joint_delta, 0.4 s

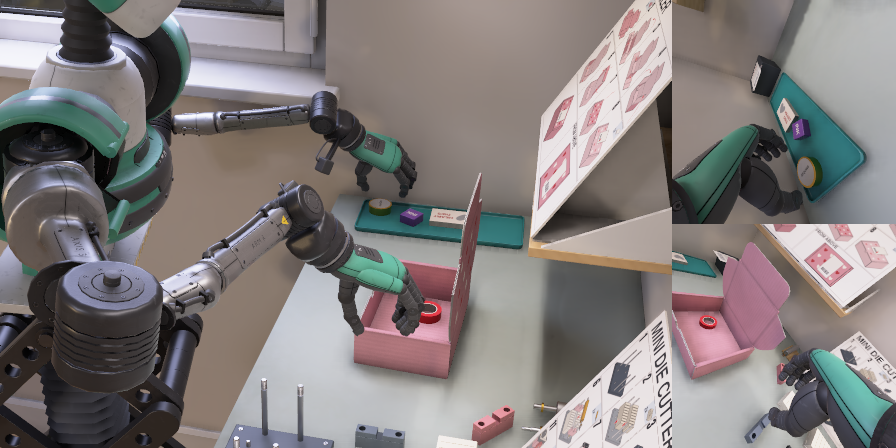R joints 90 71 -96 138 44 -61 64, 422 -150 974, 9 3 -100, 96 26 9, 40, tips 14 19 124, 21 74 125, 4 75 125, -13 75 122, -27 77 109. L joints -11 44 15 111 26 -58 -12, 452 481 855, 10 46 -88, -98 20 -1, 58, tips 15 -10 124, 21 -84 125, 4 -83 125, -12 -84 121, -28 -86 109. Torso joints 286. Base. Camera 369 -1211 1704, 0 88 -48, 100 2 2

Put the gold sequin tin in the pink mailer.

R500500500500500500500501t500500500i500500500l500500500 L498481478473475536500501t500500500i500500500m500500500r500500500l500500500 B500500500
